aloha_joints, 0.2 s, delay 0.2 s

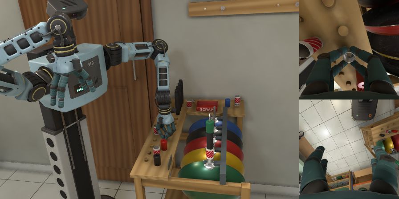R joints 154 59 -118 106 128 -109 -44, 369 -272 493, 0 0 -100, 0 100 0, 112, tips 19 -66 131, 19 66 131, -19 66 131, -19 -66 131. L joints 80 73 -122 121 -118 57 55, 327 294 29, 0 0 -100, 100 -6 0, 2, tips 19 8 130, 19 -10 130, -19 -10 130, -19 10 130. Torso joints 731. Base. Camera 1104 -832 847, -56 72 -40, 81 58 -8
[1.397, 1.267, -2.133, 2.116, -2.053, 0.997, 0.951, 0.02, 0.019, 0.008, 0.130, 0.019, -0.010, 0.130, -0.019, -0.010, 0.130, -0.019, 0.010, 0.130, 2.684, 1.030, -2.056, 1.854, 2.226, -1.902, -0.773, 1.00, 0.019, -0.066, 0.131, 0.019, 0.066, 0.131, -0.019, 0.066, 0.131, -0.019, -0.066, 0.131, 0.731, 0.000, 0.000, 0.000]

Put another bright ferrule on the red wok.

[1.519, 1.285, -2.017, 2.030, -1.820, 1.136, 0.744, 0.00, 0.019, 0.000, 0.127, 0.019, 0.004, 0.123, -0.019, 0.004, 0.124, -0.019, -0.004, 0.124, 2.682, 1.028, -2.057, 1.852, 2.225, -1.902, -0.775, 1.00, 0.019, -0.066, 0.131, 0.019, 0.066, 0.131, -0.019, 0.066, 0.131, -0.019, -0.066, 0.131, 0.731, 0.000, 0.000, 0.000]
